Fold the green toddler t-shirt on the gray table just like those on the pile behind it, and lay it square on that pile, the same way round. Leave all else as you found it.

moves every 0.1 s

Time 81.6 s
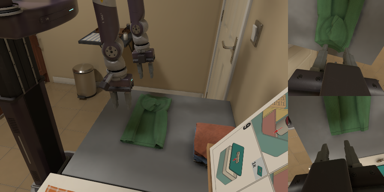C533 R478617409509600499598491480041e457493410 L502616469515599494403516519041e475493480

R473489512500500502500e485489509 L464488506502500503500
R471489513500500502500e479489510 L463489506502500504500
R470488513500500502500 L461489506502500504500
R469489513500500502500e481489511 L460490506501500504500
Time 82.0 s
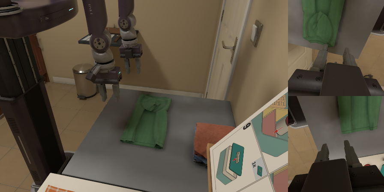C533 R467612414506600500598494480041e450487414 L486612472510599496402511519041e472486478

R470490513500500503500e479490511 L460490507501500504500
R470490514e480491511 L460490507501500504500
R471490513500500502500 L461491506501500504500
R472492512500500502500e484492510 L463492506501500504500
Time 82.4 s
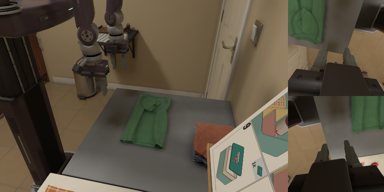C533 R455608420504600500598497480041e441483418 L469608475505600498402506519041e467481476

R474493512500500502500 L466493506502500503500
R476493511500500502500e486493509 L469493505501500503500
R479494509 L471494505501500503500
R482495508500500502500 L476495504
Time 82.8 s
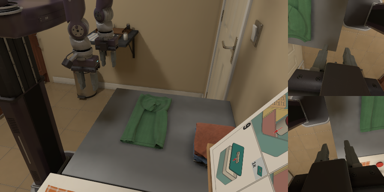C533 R445606424502600500598498480041e434480422 L457606477502600500402502519041e463479473

R485496507 L480496503
R489497505 L486497502500500501500
R492498503 L491498502
Re498499501 L495498501500500501500e508501494
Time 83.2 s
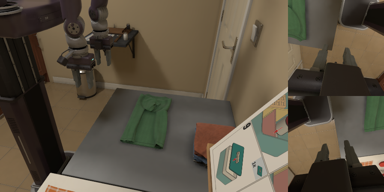C533 R441605426500600500598500480041e433478424 L452605477501600500402501519041e460479471

hold
hold
hold
hold
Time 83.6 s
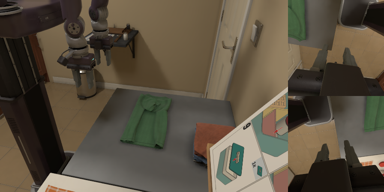C533 R442605426500600500598500480041e433478424 L452605477500600500402500519041e463479470

hold
B499502498
B497508493
R499499501 B494517485
